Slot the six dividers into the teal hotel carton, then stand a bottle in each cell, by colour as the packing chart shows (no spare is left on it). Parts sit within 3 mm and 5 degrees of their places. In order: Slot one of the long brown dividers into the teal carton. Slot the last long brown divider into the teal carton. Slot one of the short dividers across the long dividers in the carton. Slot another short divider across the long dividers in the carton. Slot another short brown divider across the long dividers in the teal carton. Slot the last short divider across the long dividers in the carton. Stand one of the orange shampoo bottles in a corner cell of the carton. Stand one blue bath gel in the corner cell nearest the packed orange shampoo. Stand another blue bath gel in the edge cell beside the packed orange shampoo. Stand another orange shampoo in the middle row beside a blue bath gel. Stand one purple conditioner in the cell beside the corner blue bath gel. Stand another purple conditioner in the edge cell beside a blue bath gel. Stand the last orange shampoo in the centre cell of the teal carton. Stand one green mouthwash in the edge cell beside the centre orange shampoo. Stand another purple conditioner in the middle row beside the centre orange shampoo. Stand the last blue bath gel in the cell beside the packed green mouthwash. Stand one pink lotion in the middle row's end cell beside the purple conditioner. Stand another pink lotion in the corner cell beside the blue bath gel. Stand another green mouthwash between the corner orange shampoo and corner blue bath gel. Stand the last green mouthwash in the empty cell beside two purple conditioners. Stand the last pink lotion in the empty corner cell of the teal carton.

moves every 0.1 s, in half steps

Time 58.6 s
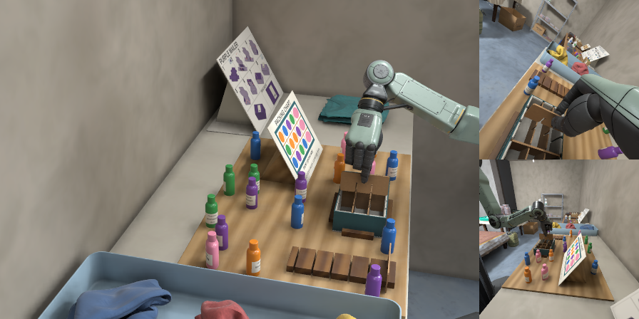C527 R579687599497599490460490409000t519547648i522564650m508554575r487551568e664656602

R501514504502498499500
hold
hold
hold
R500502500
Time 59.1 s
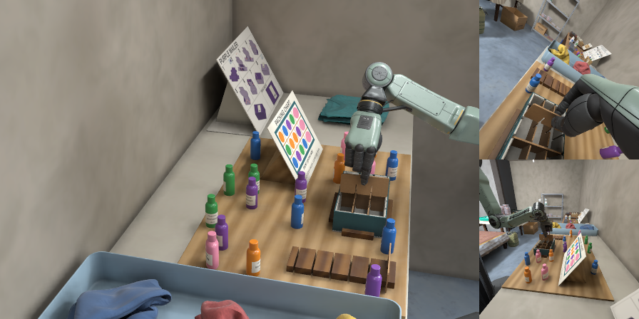C527 R579688599497600491461491408000t519547648i522564650m508554575r487551568e664656602

R499504502
R499506502498502499500
R499506502498502501500
R501506502
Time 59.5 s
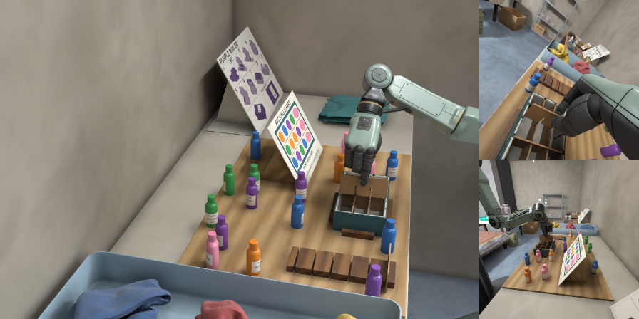C527 R579689599497599490460490409000t519547648i522564650m508554575r487551568e664656602

R502506501
R501506498
R500508500
R500508500
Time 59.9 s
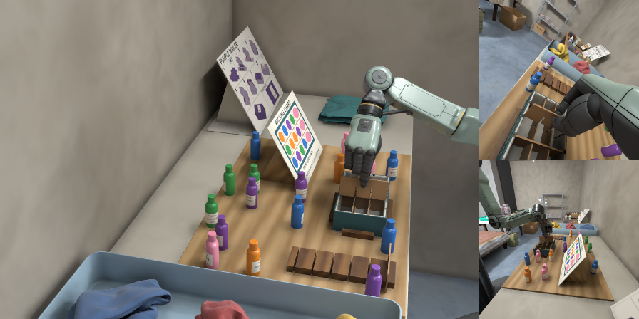C527 R579691600497599490460490409000t519547648i522564650m508554575r487551568e665656602

R500508500
R500508500
R500510500
R500510500
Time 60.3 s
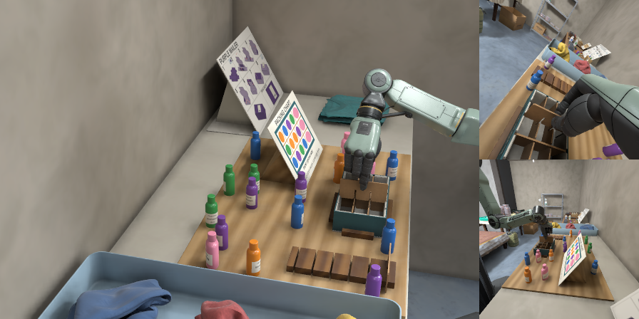C527 R579693600497599490460490409000t519547648i522564650m508554575r487551568e665657602

R500510500
hold
hold
R501504498
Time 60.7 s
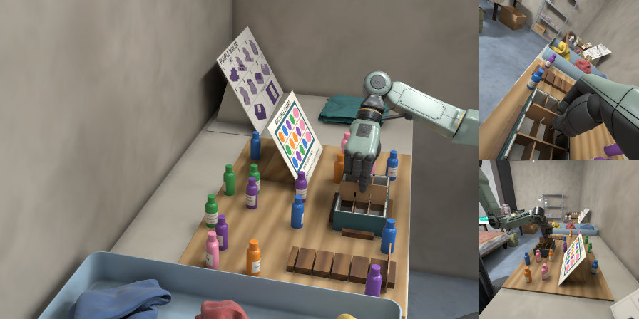C527 R579694600497599490460490409000t519547648i522564650m508554575r487551568e665657602

R501520498
R500536500
R500540500
R502536501
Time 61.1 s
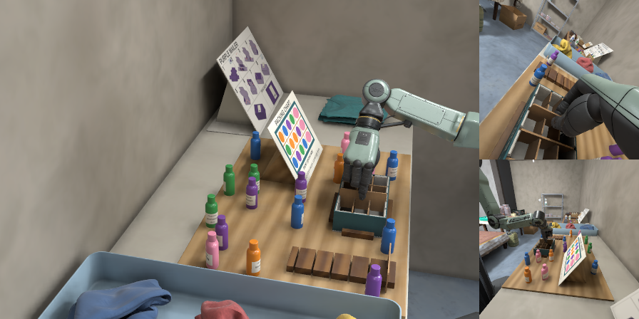C527 R579700599497599490460490409000t519547648i522564650m508554575r487551568e666657601

R502526501
R500516500t502509497i501491497r500501500
R498510499t501503499i501497499r500501500
R500508500t500499500i500501500r500499500
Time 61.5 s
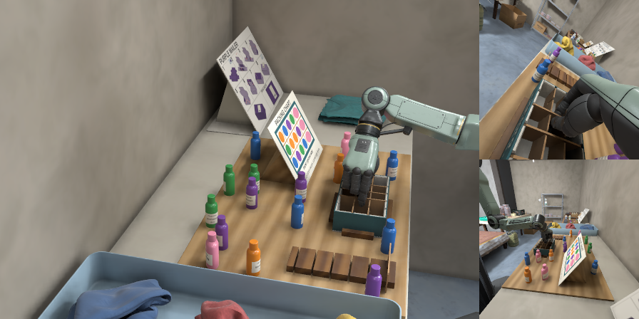C527 R579705599497599490460490409000t519547648i522564650m508554575r487552568e667657601

Rr500499500
Rt500499500i500501500
Rt500499500
Rt500497500i499503500
Rt500493500i499508500m500499503r500499503
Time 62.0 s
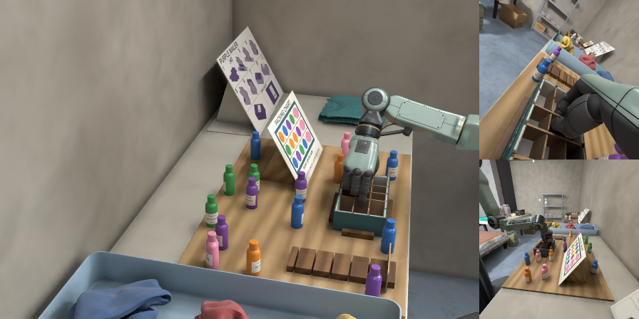C527 R579705600497599490460490409000t519544648i522566650m508554575r487551568e667657601

Rt500494500i499507500m500499505r500499506
Rt500497500m500499509r500499506
R500496500m500501506r500499507
R500482500m500500503r500499506
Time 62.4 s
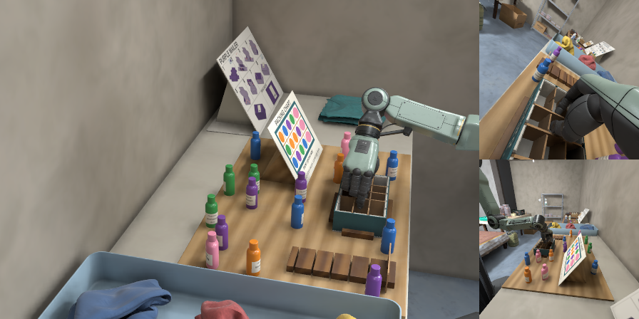C527 R579705600497599490460490409005t519539648i521573650m508553584r487549575e667657601

R501464498m500500503
R501446490500506500500
R502436478500514500500m500500503
R504446455501530498500m499500503
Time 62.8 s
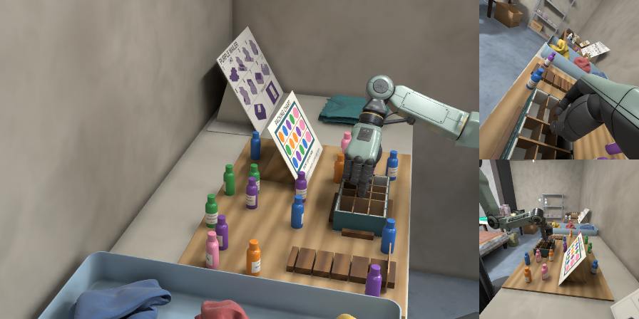C527 R579694597496599491456490411005t519539648i521573650m508553587r487548579e668658600

R506462435501546498500
R508476421500556500500m500500502
R509486417500558500500
R509492424498556499500
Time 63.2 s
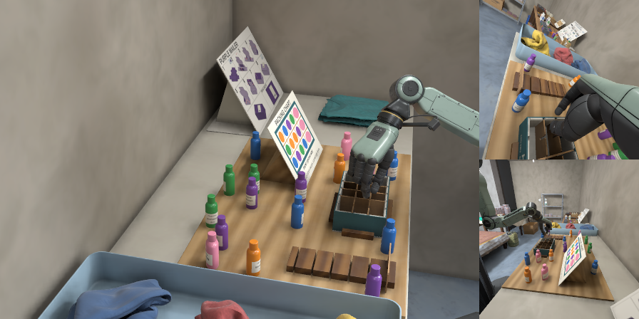C527 R580688581494600494425492435005t519539648i521573650m508552590r487548579e683660592

R507498431498552501500
R506500435499546502500
R505500437499544502500
R507500440499542502500
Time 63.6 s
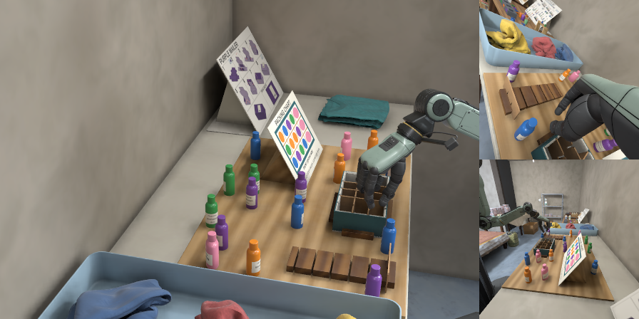C527 R582687567492600496406491467005t519539648i521573650m508552590r487548579e694661590

R506502441500542500500
R504504441500542500500
R504504443500540500500
R504508441500542500500
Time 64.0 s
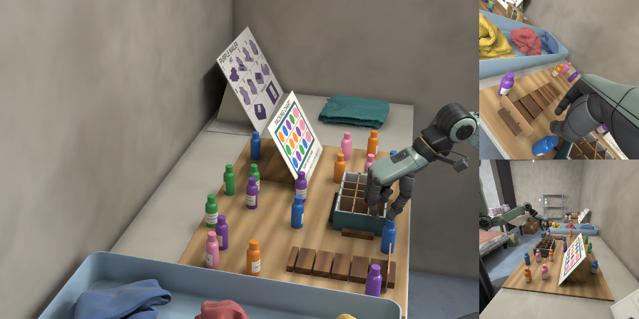C527 R583688554491600499400491497005t519539648i521573650m508552590r487548579e694661591

R505512439500546500500
R505516439500546500500
R504528441500542500500
R504538449498534499500
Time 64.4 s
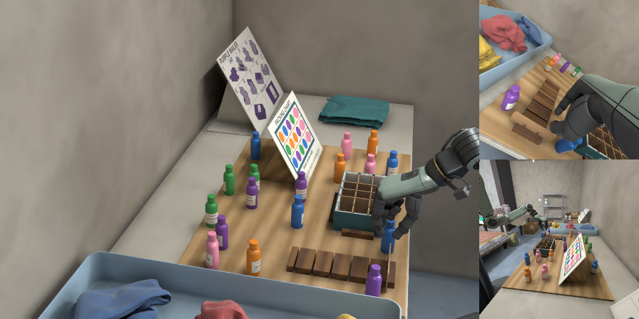C527 R584692541491600502405491531005t519539648i521573650m508552590r487548579e685660585

R502540470498520499500
R501532488
R499516498500502500500
hold
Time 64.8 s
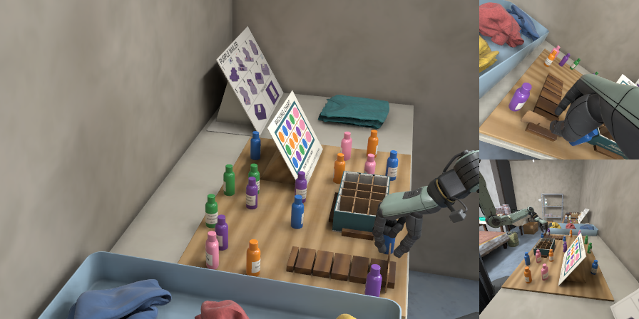C527 R584699537491600503409491540005t519539648i521573650m508552590r487548579e683660583

hold
R502514501
R501528502
R501534502
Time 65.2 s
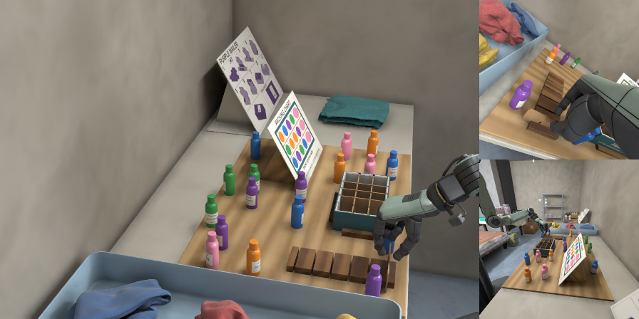C527 R584702537491600503409491540005t519539648i521573650m508552590r487548579e683660583

R499530502t500501500i500498500
R500518500t500504500i500494500
hold
Rt500504500i501494500
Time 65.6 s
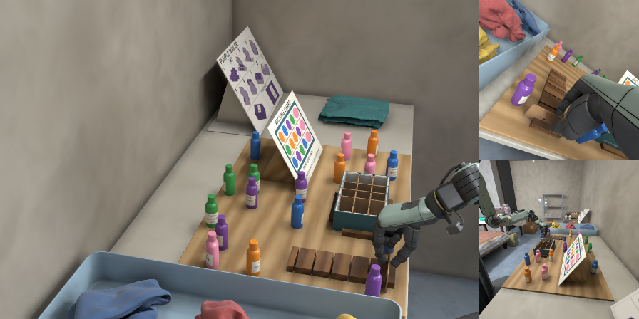C527 R584706537491600503409491540000t519542648i521569651m508552590r487548579e684660583

Rt500504500i501494500
hold
R500498500t500504500i500496499
R500486500t500501500i500496499
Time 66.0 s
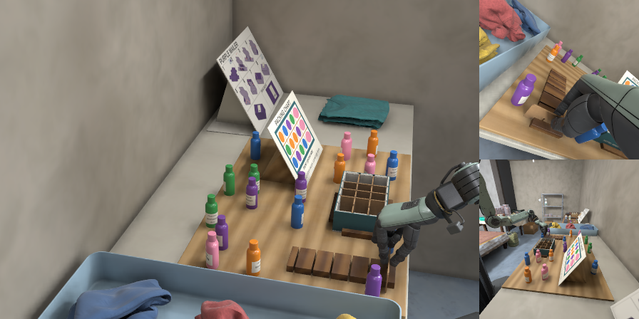C527 R584706537491600503409491540000t519545649i522564651m508552590r487548579e684660583

R500468500t501506498i501492497m500500498r500500499
R499448502500496500500t501511496i502487495m500499496r500500496
R498434506501490498500t501513495i502487495
R498432516501472498500m500500496r500500496
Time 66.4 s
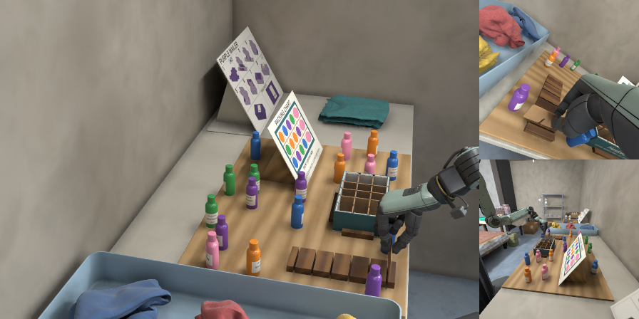C527 R584695538491600502407491536000t519546648i522562650m508552586r487549576e683660583

R495438526500456500500m500500496r500500497
R496450536500450500500m500500496r500500497
R494460542500450500500m500500496r500501497
R493472548500450500500
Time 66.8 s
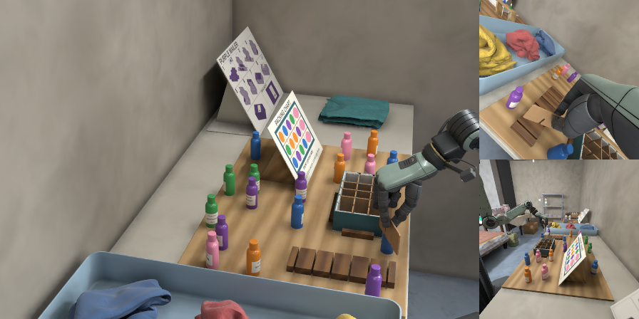C527 R583684545492600499400492501000t519546648i522562650m508552581r487549572e688661588

R492480550499450502500m500500496r500501497
R493486554499450502500
R493490554500452500500m500501497r500501497
R490492555500452500500
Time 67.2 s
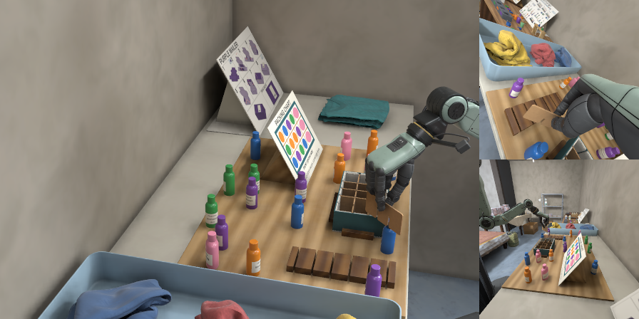C527 R582680556492600496407491465000t519546648i522562650m508552577r487550569e690661590

R490498557500450500500
R489500559500446500500
R489502559501444498500t502512497m500501499r499501500
R491502562501444498500
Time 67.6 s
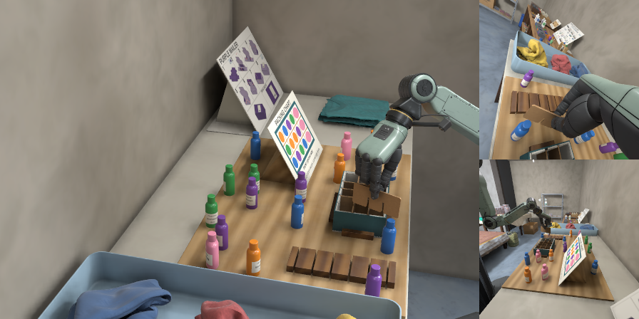C527 R580680569494600493428491431000t519546648i522562650m508553576r486551567e680660591

R490506564502444499500
R490510566502450499500
R489520568501464498500
R490528564501480498500
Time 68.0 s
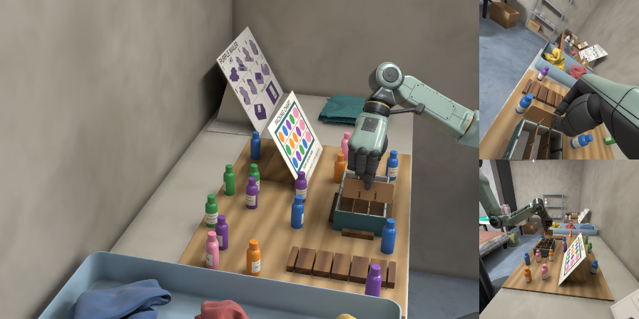C527 R577683584497600491457491410000t519546649i522563650m508554575r486552568e666657597

R494530542
R497526518
R499516504502500501500
hold
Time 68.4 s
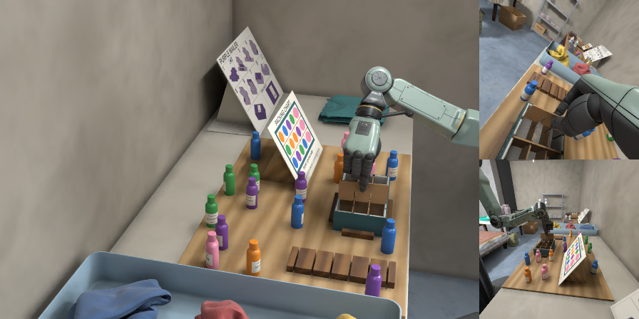C527 R577688590497600491460491409000t519546649i522563650m508554575r486552568e664657599

R500500500
hold
hold
R500502500
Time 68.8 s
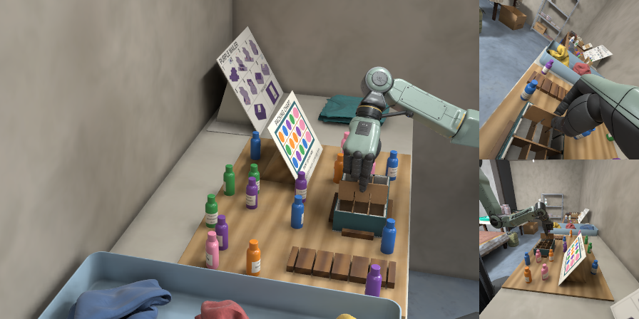C527 R576688590497600492460491409000t519546649i522563650m508554575r486552568e664657599

R500504500498502499500
R500506500498504499500
R500506500
R500506500
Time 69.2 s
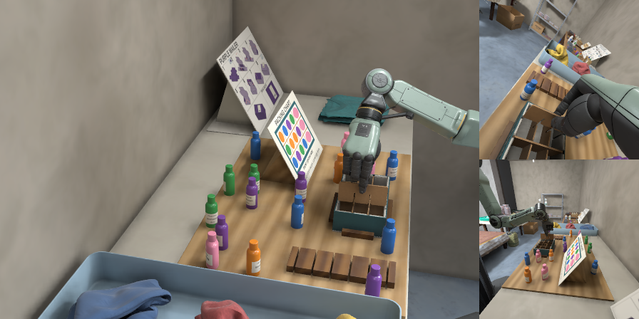C527 R576689590497600491459491409000t519546649i522563650m508554575r486552568e665657599

R500506500
R500508500
R500508500
R500508500
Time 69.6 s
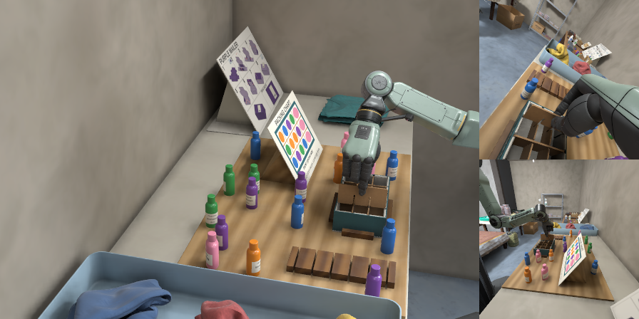C527 R576691590497600491459491409000t519546649i522563650m508554575r486552568e665657599

R500508500
R500508500
R500510500
R500510500
